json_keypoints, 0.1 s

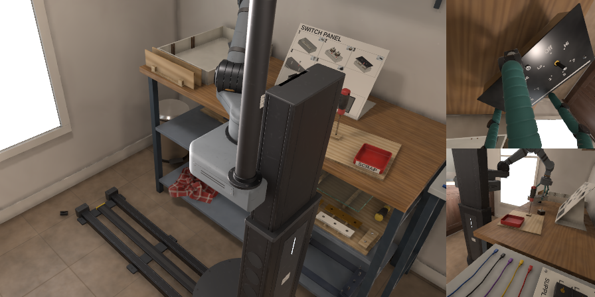R 433 -402 928, 11 14 -98, -84 54 -2, 126. Base. Camera -528 802 1745, 52 -60 -60, -73 -68 5
{"arm": {"points": [419.6, -418.7, 1045.7, 494.6, -441.1, 929.2, 371.8, -363.0, 926.1]}, "base": [0.0, 0.0, 0.000]}

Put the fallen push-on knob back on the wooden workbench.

{"arm": {"points": [409.6, -420.7, 1050.8, 478.5, -439.5, 932.4, 362.2, -365.5, 933.1]}, "base": [0.1, 0.0, 0.000]}
